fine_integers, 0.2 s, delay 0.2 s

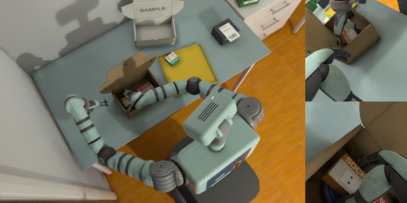R 558 130 813, 0 0 -100, 100 0 0, 66, tips 13 0 104, 18 78 105, 3 78 105. L 572 321 897, -7 17 -98, -7 98 18, 81, tips 13 27 93, 18 -106 94, 4 -105 95. Base. Camera 23 306 2256, 29 -18 -94, -58 -82 -2
55784,12969,81325,22157,22256,-26,6565,1304,-9,10445,1789,7820,10531,330,7813,10546,57243,32106,89659,1223,-30638,-2674,8060,1308,2651,9286,1790,-10553,9383,378,-10510,9537,0,0,0

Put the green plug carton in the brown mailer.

55810,12850,87306,22101,22312,-26,6632,1305,-81,10445,1789,7967,10532,333,7976,10546,57246,32078,89669,1223,-30640,-2671,8060,1302,2640,9290,1806,-10487,9380,371,-10528,9530,10,-16,-2
